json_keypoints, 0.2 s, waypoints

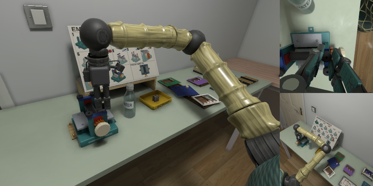R 647 -173 165, 0 0 -100, -55 84 0, 21. Base. Camera 395 201 458, 25 -83 -49, -95 -31 5
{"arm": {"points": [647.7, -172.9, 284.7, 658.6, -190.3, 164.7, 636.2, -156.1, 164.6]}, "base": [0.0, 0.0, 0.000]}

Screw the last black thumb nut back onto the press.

{"arm": {"points": [647.8, -173.0, 280.7, 656.7, -186.6, 160.7, 638.1, -159.9, 160.7]}, "base": [0.0, 0.0, 0.001]}
